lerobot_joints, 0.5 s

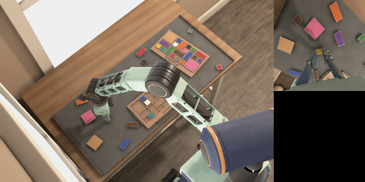R joints -18 42 9 95 -9 44 -21, 515 218 36, 0 0 -100, 79 -62 0, 23. Torso joints 324. Base. Camera -90 438 1547, 36 -24 -90, -66 -75 -7
{"j1.pos": -17.6, "j2.pos": 42.0, "j3.pos": 9.2, "j4.pos": 94.5, "j5.pos": -9.1, "j6.pos": 44.3, "j7.pos": -21.0, "grip.pos": 17, "t1.pos": 323.5, "forward.pos": 0.0, "left.pos": 0.0, "turn_left.pos": 0.0}

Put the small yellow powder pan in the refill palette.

{"j1.pos": -13.5, "j2.pos": 34.2, "j3.pos": 12.1, "j4.pos": 103.3, "j5.pos": -10.2, "j6.pos": 43.5, "j7.pos": -29.9, "grip.pos": 13, "t1.pos": 323.5, "forward.pos": -0.2, "left.pos": 0.0, "turn_left.pos": 0.0}
